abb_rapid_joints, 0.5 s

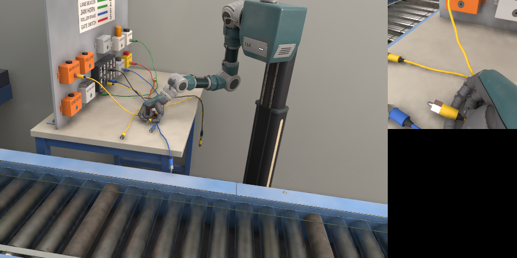R joints -16 12 0 115 5 -51 57, 461 -187 849, 33 43 -84, 78 -63 -2, 5, tips 18 32 107, 18 60 108, 7 43 74, -10 40 66, -21 39 60. Torso joints 804. Base. Camera 1139 989 1486, -56 -71 -43, -81 58 9
MoveAbsJ [-15.9,11.7,0.5,114.7,4.8,-51.4,57.0], vmax, fine, tool0;
g_MoveTo 5.2;
Set_thumb [18.1,31.6,106.7];
Set_index [18.3,60.3,108.2];
Set_middle [6.5,43.2,73.6];
Set_ring [-9.8,40.1,66.3];
Set_little [-21.2,38.7,59.8];
Set_torso [804.3];
Set_base [0.0,0.0,0.0];

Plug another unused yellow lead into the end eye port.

MoveAbsJ [-16.1,11.7,0.5,114.6,4.9,-51.1,56.9], vmax, fine, tool0;
g_MoveTo 0.0;
Set_thumb [19.0,43.2,100.4];
Set_index [20.4,47.4,100.9];
Set_middle [6.5,43.2,70.8];
Set_ring [-9.5,40.1,63.3];
Set_little [-20.2,38.9,56.6];
